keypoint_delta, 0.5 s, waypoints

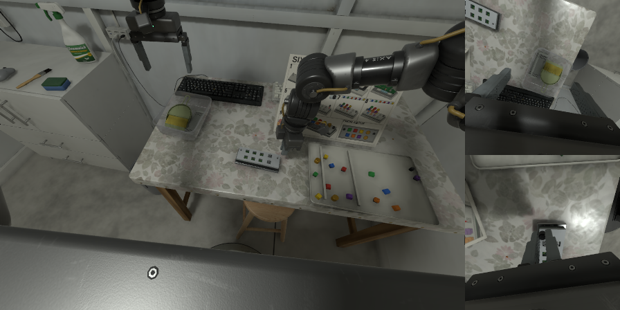R 186 523 375, 1 100 0, -2 0 -100, 12. L -181 277 487, 0 100 0, -100 0 10, 110. Base. Camera 602, 0 83 56, 100 0 0

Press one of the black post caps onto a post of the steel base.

R487515494497500488498500511 L501500500 B500500500
